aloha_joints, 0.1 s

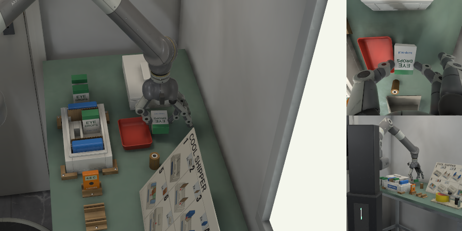R joints -7 59 -41 94 38 53 -36, 603 -228 79, 2 -2 -100, 81 -59 2, 49, tips 0 -37 176, 30 94 177, 0 35 178, -30 95 176. Torso joints 872. Base. Camera -331 -1225 1394, 51 51 -69, 74 -67 4
[-0.118, 1.037, -0.714, 1.649, 0.658, 0.919, -0.622, 0.32, 0.000, -0.037, 0.176, 0.030, 0.094, 0.177, 0.000, 0.035, 0.178, -0.030, 0.095, 0.176, 0.872, 0.000, 0.000, 0.000]

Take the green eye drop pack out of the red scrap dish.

[-0.080, 1.083, -0.713, 1.545, 0.630, 0.965, -0.604, 0.22, 0.000, -0.030, 0.174, 0.030, 0.094, 0.177, 0.000, 0.023, 0.175, -0.030, 0.095, 0.176, 0.872, 0.000, 0.000, 0.000]
